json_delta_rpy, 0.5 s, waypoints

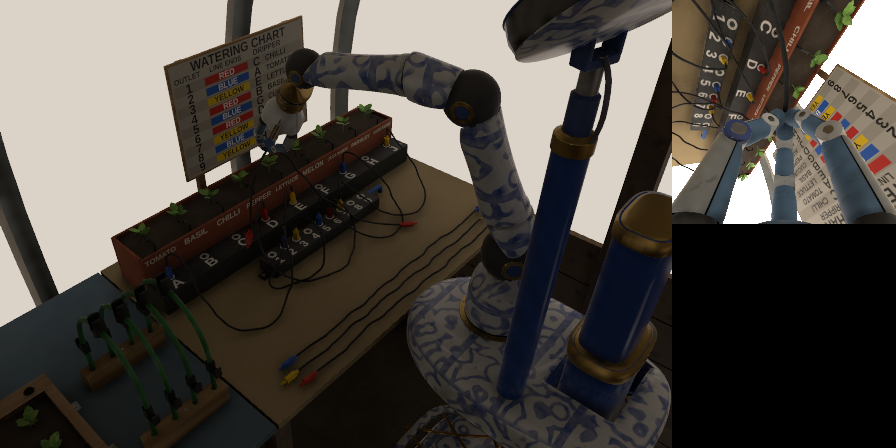R 598 136 339, 50 -1 -86, 86 -3 50, 0, tips 0 -7 148, 7 5 149, -4 3 149. Base. Camera -322 887 1037, 55 -57 -62, -73 -68 -1

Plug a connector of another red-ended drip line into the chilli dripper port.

{"arm": {"position": {"x": -7.1, "y": 4.4, "z": -0.8}, "rotation": {"roll": 0.0, "pitch": 0.8, "yaw": 0.0}, "grip": 0.03, "thumb": {"thumb_x": 0.0, "thumb_y": 13.1, "thumb_z": -6.7}, "index": {"index_x": -15.9, "index_y": -9.4, "index_z": -10.0}, "middle": {"middle_x": 16.0, "middle_y": -10.4, "middle_z": -10.2}}, "base": {"forward": -0.1, "left": 0.0, "turn_left": 0.0}}
